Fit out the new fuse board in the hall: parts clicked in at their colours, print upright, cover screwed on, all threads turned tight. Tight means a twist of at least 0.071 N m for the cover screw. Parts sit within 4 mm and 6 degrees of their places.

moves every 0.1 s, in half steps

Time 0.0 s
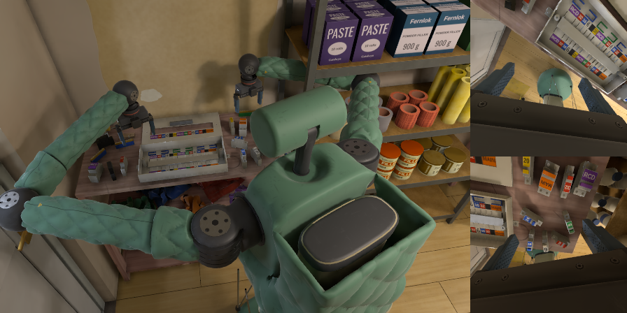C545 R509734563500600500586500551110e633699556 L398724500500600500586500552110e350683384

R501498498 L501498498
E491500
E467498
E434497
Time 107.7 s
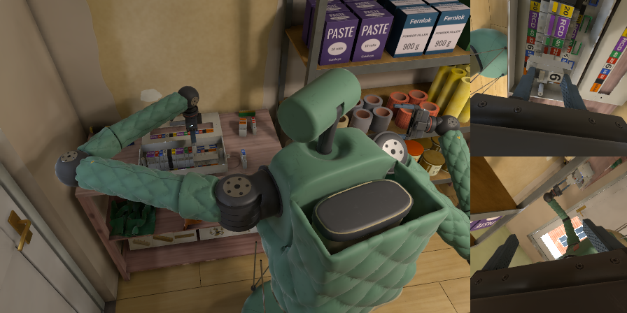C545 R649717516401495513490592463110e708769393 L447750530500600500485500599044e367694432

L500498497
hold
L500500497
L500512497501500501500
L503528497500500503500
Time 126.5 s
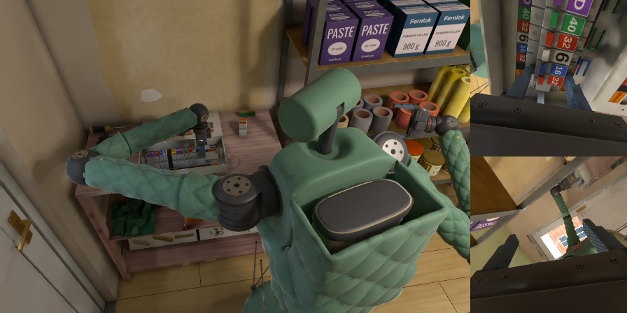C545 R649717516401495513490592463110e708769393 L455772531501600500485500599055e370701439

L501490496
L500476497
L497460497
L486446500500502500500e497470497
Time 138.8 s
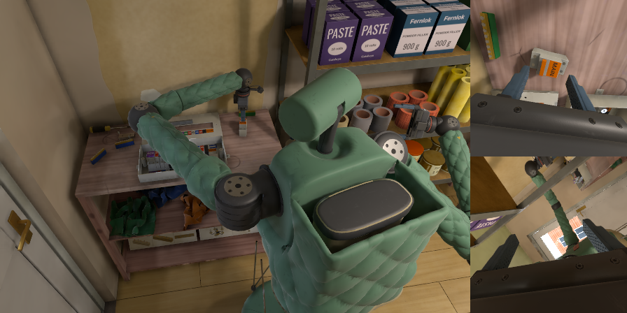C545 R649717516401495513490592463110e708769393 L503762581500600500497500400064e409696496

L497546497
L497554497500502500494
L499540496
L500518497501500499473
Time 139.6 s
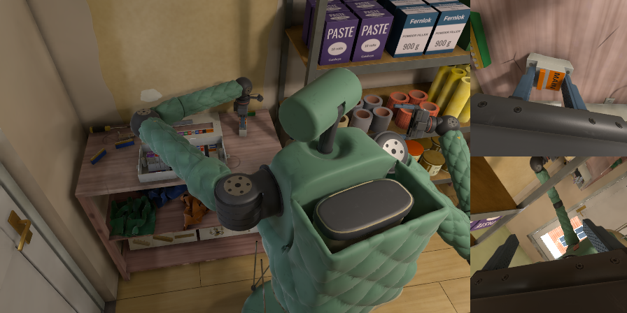C545 R649717516401495513490592463110e708769393 L502772581500600500495500400044e409702496

L500482497e506490506
L500458497e501474504
L497418497
L497392494500496500500
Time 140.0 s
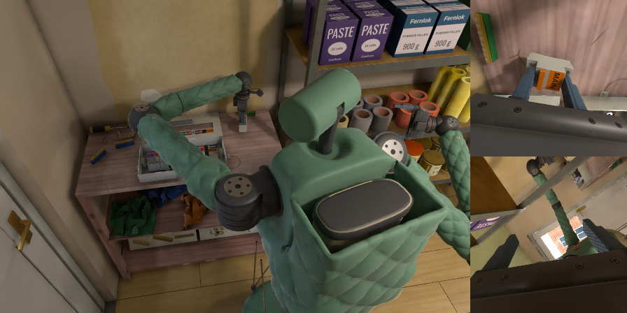C545 R649717516401495513490592463110e708770393 L502761581500600501495501400044e409697496

L493402487500480500500
L485436479500460500500
L473470464500434500500e475484477
L464488454500412500500e466490469
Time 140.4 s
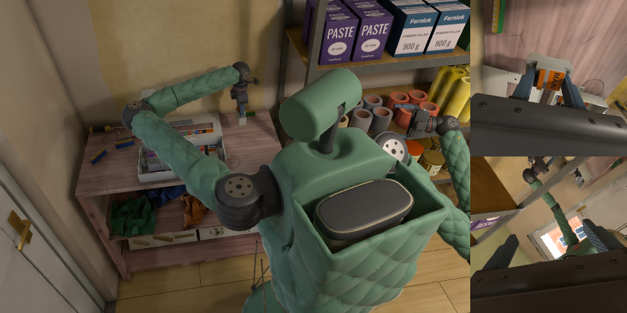C545 R649717516401495513490592463110e708770393 L499750576500600501531501405044e405690493

L462496447500400500500e464498466
L461498443499394499500e462504461
L462496444499396499500
L461496446500394500500
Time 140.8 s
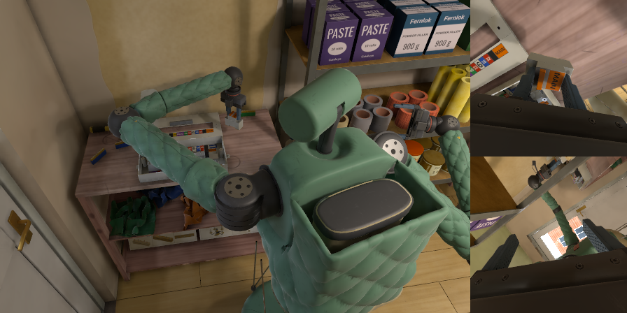C545 R649717516401495513490592463110e708770393 L490750565500600500588500452044e396690483

L461498446500394500500
L461496446500392500500e464500457
L459496444499394499500e466498454
L460494444499394499500e465498453
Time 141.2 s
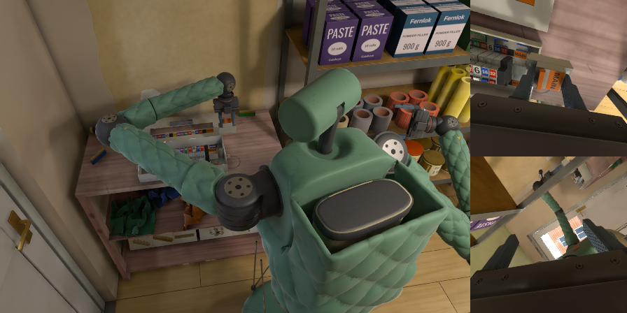C545 R649717516401495513490592463110e708770393 L482750554500600500596500528044e388690473

L461496443500392500500
L464498446500394500500
L462496447500394500500e468502450
Re501492504 L460498444500392500500e469502446
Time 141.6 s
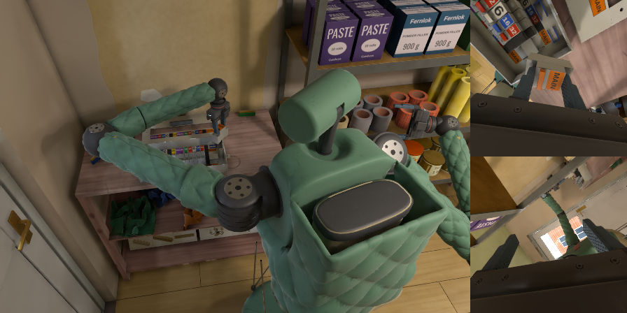C545 R649717516401495513490592463110e708770393 L475750544500600500557500582044e380691462

L461496446500398500500e471500447
Re501494504 L464496449500404500500
L473498462500426500500
L483494477500452500500
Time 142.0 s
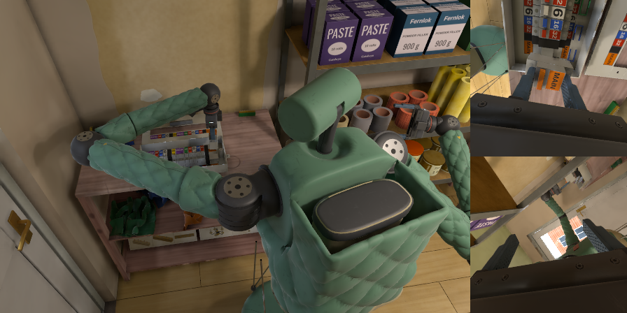C545 R649717516401495513490592463110e708769393 L468750534500600500491500600044e374690451

L492500489499478499500
L497496494500492500500
hold
hold
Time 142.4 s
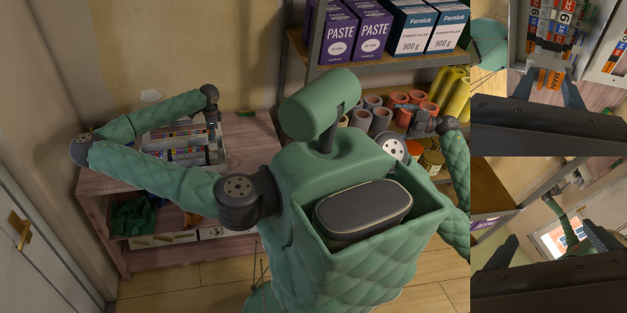C545 R649717516401495513490592463110e708769393 L467750533500600499484501599044e374691449

hold
hold
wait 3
L497512497501500499500
L497530497
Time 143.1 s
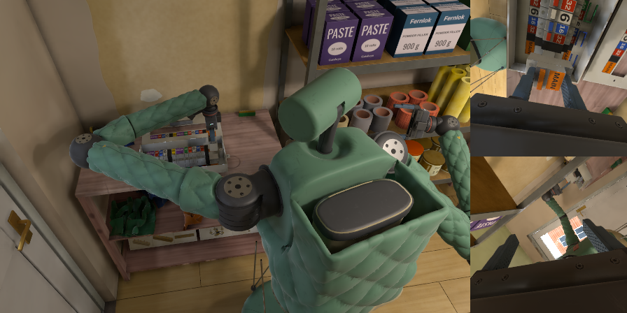C545 R649717516401495513490592463110e708769393 L467752533500600500484500599044e373691449

L497550497
L497562497
L497558497
L496546496
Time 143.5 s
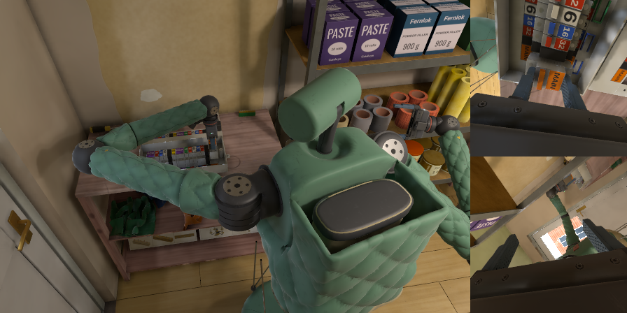C545 R649717516401495513490592463110e708769393 L467765533500600500484500599044e374698449

L496532496
L496526496
L497520497
L499514499
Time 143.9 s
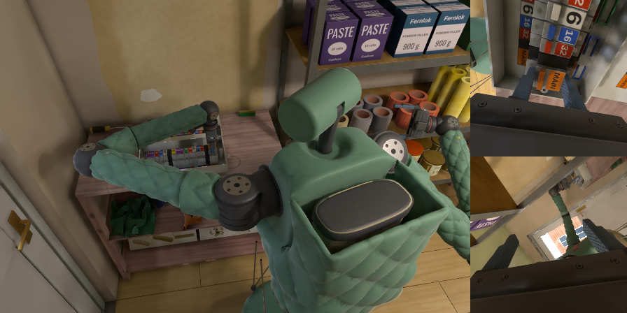C545 R649717516401495513490592463110e708769393 L466770533500600500484500599044e374701448

L500516497
L500524497
L499528496
L499530496e501512501
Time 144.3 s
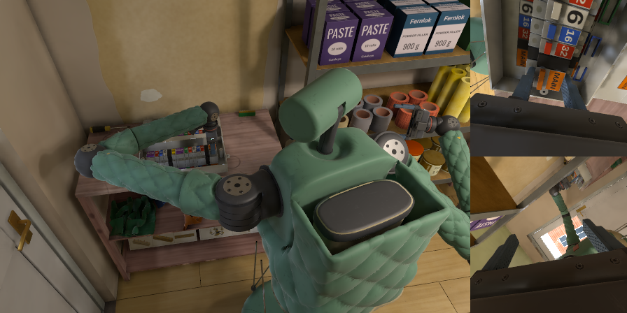C545 R649717516401495513490592463110e708769393 L466771533500600500484500599044e374702448

Le500510500
L499530496
hold
hold
L499514496
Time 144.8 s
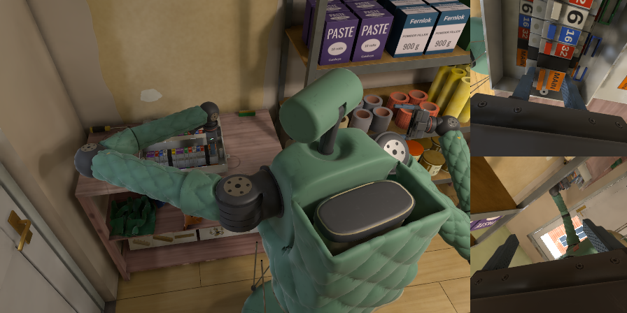C545 R649717516401495513490592463110e708769394 L466771533500600500484500599044e374702449

L499504496500500500511
L499500496
hold
hold
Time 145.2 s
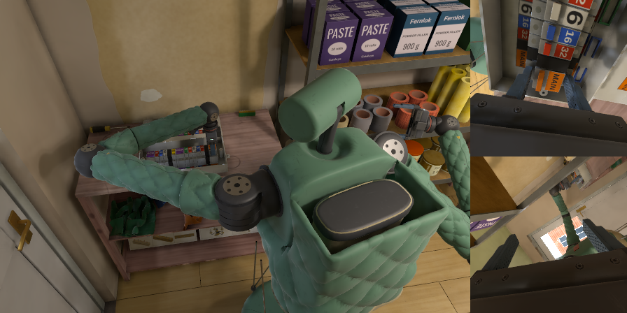C545 R649717517401495513490592463110e708769394 L466772533500600500484500599055e374702448

L500492494
L501476496
L497458497
L484446501e496470496
